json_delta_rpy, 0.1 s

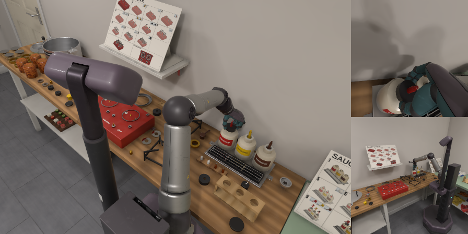R 631 98 138, -1 2 -100, 78 -62 -2, 46, tips 15 16 124, 24 77 126, 7 77 125, -10 43 56, -22 42 51. Base. Camera -252 -216 942, 61 46 -65, 64 -77 5

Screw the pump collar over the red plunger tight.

{"arm": {"position": {"x": 0.5, "y": -0.4, "z": -0.1}, "rotation": {"roll": 0.0, "pitch": 0.0, "yaw": -6.6}, "grip": 0.32, "thumb": {"thumb_x": -0.4, "thumb_y": -2.7, "thumb_z": 0.1}, "middle": {"middle_x": -0.7, "middle_y": 2.2, "middle_z": 0.1}}}
